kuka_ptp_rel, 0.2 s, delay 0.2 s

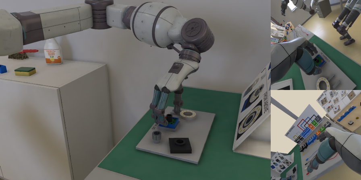R joints 82 29 -16 121 70 -86 94, 701 -41 281, -9 93 -36, 93 -5 -36, 119, tips 21 -14 152, 30 130 154, 6 130 155. L joints 99 101 -71 97 131 -81 -90, 477 635 54, 0 0 -100, -15 99 1, 66, tips 21 -15 153, 34 -100 155, 9 -101 155. Torso joints 290. Camera 942 123 406, -72 59 -37, 64 76 -4

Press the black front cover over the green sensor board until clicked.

L: PTP_REL {A1 0.18, A2 0.38, A3 0.75, A4 0.25, A5 0.12, A6 -0.17, A7 1.31}
L: GRIP(66.6)
